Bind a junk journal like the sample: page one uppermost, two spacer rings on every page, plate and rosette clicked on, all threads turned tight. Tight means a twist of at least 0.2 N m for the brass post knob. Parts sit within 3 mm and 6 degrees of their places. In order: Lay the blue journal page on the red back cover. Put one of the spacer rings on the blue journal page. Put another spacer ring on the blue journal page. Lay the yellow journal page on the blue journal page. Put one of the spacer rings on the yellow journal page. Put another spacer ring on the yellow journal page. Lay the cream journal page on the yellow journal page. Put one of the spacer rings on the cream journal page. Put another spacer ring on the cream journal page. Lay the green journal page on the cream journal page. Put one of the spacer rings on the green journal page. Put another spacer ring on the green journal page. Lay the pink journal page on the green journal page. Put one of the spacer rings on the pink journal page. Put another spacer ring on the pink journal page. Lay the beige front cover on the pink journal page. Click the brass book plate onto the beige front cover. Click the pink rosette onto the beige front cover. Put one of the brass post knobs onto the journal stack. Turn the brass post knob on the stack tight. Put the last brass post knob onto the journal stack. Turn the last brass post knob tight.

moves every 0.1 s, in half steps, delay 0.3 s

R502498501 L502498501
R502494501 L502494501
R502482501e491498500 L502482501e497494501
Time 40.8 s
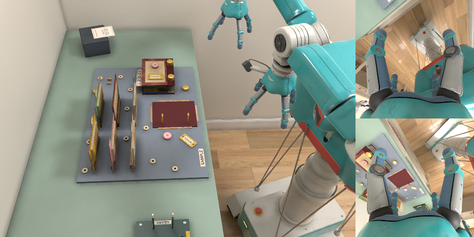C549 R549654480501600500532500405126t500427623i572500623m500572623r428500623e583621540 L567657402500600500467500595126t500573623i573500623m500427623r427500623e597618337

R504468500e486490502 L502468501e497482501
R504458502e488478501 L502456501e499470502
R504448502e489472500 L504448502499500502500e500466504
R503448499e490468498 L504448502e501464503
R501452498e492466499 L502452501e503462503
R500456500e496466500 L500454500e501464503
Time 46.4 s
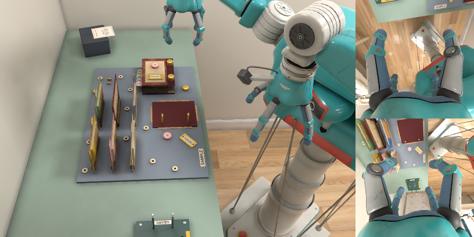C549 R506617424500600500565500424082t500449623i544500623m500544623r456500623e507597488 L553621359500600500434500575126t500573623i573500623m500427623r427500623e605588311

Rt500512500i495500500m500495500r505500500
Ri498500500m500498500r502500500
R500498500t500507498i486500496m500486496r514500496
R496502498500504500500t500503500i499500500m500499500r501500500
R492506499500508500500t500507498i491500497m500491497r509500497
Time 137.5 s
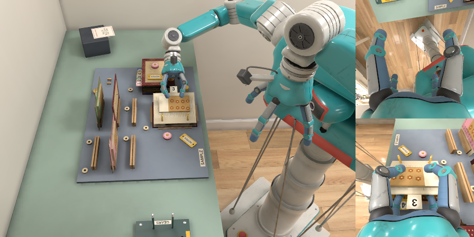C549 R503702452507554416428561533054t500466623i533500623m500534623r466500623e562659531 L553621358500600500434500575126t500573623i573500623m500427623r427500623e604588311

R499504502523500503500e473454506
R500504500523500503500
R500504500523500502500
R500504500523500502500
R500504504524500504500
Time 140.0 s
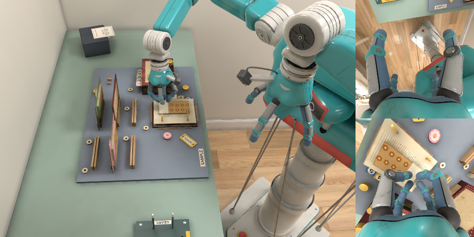C549 R493701446510597478400510500012t500486619i510500618m500511618r489500618e525627518 L553621358500600500434500575126t500573623i573500623m500427623r427500623e605588311

R468490453511430516500
R470492454511430514500r496500501
R471492457511432514500
R476500465510446513500
R485516478505466509500
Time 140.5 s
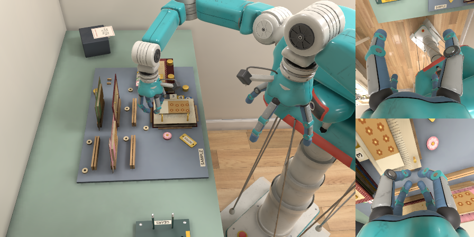C549 R484699435506600493418501442024t500481623i518500623m500518623r482500623e513640506 L553621358500600500434500575126t500573623i573500623m500427623r427500623e605587311

R495520491503484503500
R498510499
hold
hold
hold
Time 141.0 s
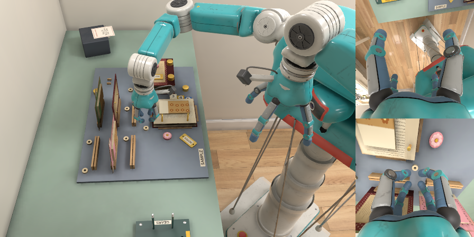C549 R479702429500600501444501417025t500481623i519500623m500519623r481500623e507647496 L553621358500600500434500575126t500573623i573500623m500427623r427500623e605587311

R500518500497500501500
R498540499
R500554500
R500552500
R500540500
R502526501
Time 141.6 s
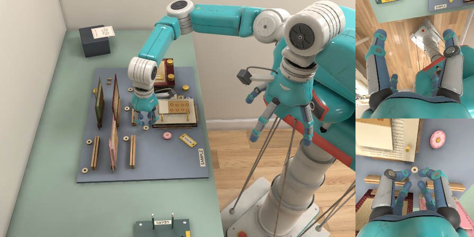C549 R479708429500600500443499418025t500481623i519500623m500519623r481500623e508651495 L553621358500600500434500575126t500573623i573500623m500427623r427500623e605587311

R502512501
hold
hold
hold
Rt500504500i496500500m500496500r504500500
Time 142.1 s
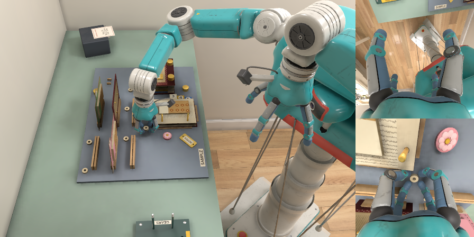C549 R479716428499600499443499418025t500481623i519500623m500519623r481500623e508654494 L553621358500600500434500575126t500573623i573500623m500427623r427500623e605587311

hold
Rt500504500i496500500m500496500r504500500
Rt500504500i496500500m500495500r504500500
Rt500504500i496500500r504500500
Rt500504500i496500500m500498500r504500500
R501504503t500500499i499500499m500498499r501500499
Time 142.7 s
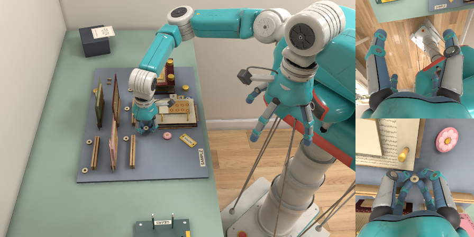C549 R479716428499600499443499418017t500485623i515500623m500515623r485500623e508654494 L553621358500600500434500575126t500573623i573500623m500427623r427500623e605587311

Rt500500499
hold
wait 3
R501486503
R501464503
R500434500
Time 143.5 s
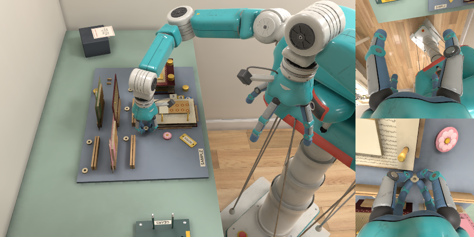C549 R478716428499600499443499418015t500485623i515500623m500514623r485500623e508654494 L553621358500600500434500575126t500573623i573500623m500427623r427500623e605587311

R506420501500502500500
R522424505500510500500
R540438509498520499500
R555466513501530498500i499500500
R563488515501534498500
